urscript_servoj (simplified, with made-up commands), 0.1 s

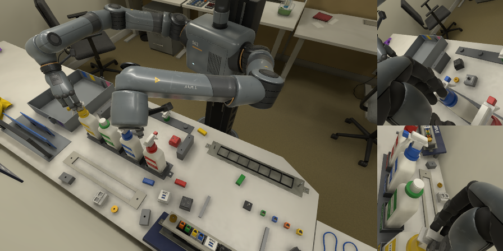R joints 89 65 -75 69 127 -72 -49, 672 -234 248, 0 0 -100, 33 94 -1, 14, tips 16 28 124, 24 57 125, 6 59 125, -13 40 66. L joints 99 54 -72 70 137 -86 -62, 609 99 315, 1 -2 -100, 24 97 -2, 36, tips 17 -21 124, 26 -73 125, 6 -73 124, -13 -40 66. Torso joints 577. Base. Camera 755 463 794, -45 -41 -79, -67 74 0
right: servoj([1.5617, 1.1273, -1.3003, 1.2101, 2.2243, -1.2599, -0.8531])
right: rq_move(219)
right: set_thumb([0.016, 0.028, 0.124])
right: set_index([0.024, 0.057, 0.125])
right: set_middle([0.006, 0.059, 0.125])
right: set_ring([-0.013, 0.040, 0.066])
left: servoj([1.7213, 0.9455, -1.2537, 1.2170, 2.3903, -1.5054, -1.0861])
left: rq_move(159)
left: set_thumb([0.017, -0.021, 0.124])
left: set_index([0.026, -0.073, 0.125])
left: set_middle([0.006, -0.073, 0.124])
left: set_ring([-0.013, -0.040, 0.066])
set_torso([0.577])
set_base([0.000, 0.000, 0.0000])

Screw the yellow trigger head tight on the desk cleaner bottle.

right: servoj([1.6115, 1.2507, -1.4171, 1.4473, 2.0904, -1.0223, -0.4485])
right: rq_move(255)
right: set_thumb([0.017, 0.035, 0.122])
right: set_index([0.024, 0.054, 0.124])
right: set_middle([0.006, 0.056, 0.123])
right: set_ring([-0.013, 0.040, 0.065])
left: servoj([1.7203, 0.9456, -1.2541, 1.2180, 2.3899, -1.5042, -1.0865])
left: set_thumb([0.017, -0.020, 0.124])
set_base([0.000, 0.000, -0.0002])
